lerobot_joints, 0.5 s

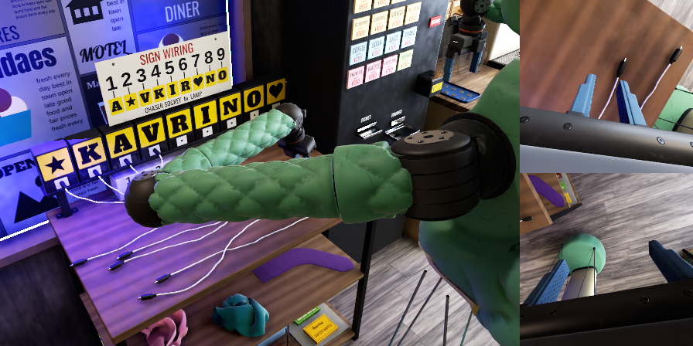R joints 83 82 -70 135 -81 100 -126, 508 -402 366, 0 0 -100, 0 -100 0, 110. L joints 69 46 -85 118 71 -63 4, 675 57 123, 15 -39 -91, -93 -36 0, 30. Torso joints 718. Base. Camera -305 800 928, 71 -42 -57, -53 -85 -2
{"right_j1.pos": 83.0, "right_j2.pos": 82.3, "right_j3.pos": -69.8, "right_j4.pos": 135.4, "right_j5.pos": -81.5, "right_j6.pos": 99.8, "right_j7.pos": -126.3, "right_grip.pos": 100, "left_j1.pos": 69.3, "left_j2.pos": 45.8, "left_j3.pos": -85.4, "left_j4.pos": 118.2, "left_j5.pos": 70.7, "left_j6.pos": -62.6, "left_j7.pos": 3.6, "left_grip.pos": 28, "t1.pos": 717.6, "forward.pos": 0.0, "left.pos": 0.0, "turn_left.pos": 0.0}

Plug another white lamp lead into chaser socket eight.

{"right_j1.pos": 83.0, "right_j2.pos": 82.3, "right_j3.pos": -69.8, "right_j4.pos": 135.4, "right_j5.pos": -81.5, "right_j6.pos": 99.8, "right_j7.pos": -126.2, "right_grip.pos": 100, "left_j1.pos": 67.1, "left_j2.pos": 44.1, "left_j3.pos": -88.4, "left_j4.pos": 117.8, "left_j5.pos": 70.2, "left_j6.pos": -60.2, "left_j7.pos": -4.2, "left_grip.pos": 28, "t1.pos": 718.0, "forward.pos": 0.0, "left.pos": 0.0, "turn_left.pos": 0.0}
